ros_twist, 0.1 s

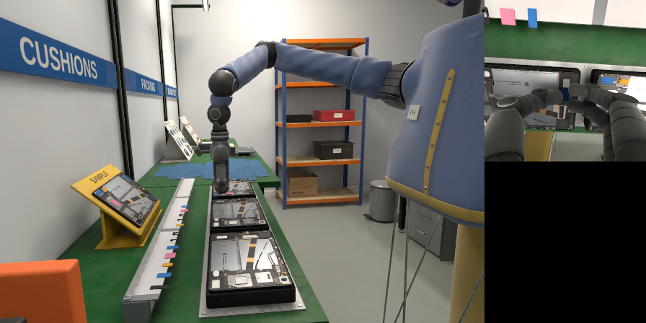R 695 -247 872, 0 0 -100, 0 -100 0, 7, tips 0 -15 159, 15 14 160, -15 14 160. Base. Camera 692 769 1163, -7 -98 -18, -100 7 -3

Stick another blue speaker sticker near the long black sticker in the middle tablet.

twist: {linear: {x: 0.016, y: -0.003, z: -0.073}, angular: {x: 0.00, y: 0.00, z: 0.00}}
gripper: {position: 0.003}
thumb: {thumb_x: 0.000, thumb_y: 0.000, thumb_z: 0.000}
index: {index_x: 0.000, index_y: 0.000, index_z: 0.000}
middle: {middle_x: 0.000, middle_y: 0.000, middle_z: 0.000}
cmd_vel: {linear: {x: 0.000, y: 0.000}, angular: {z: 0.00}}
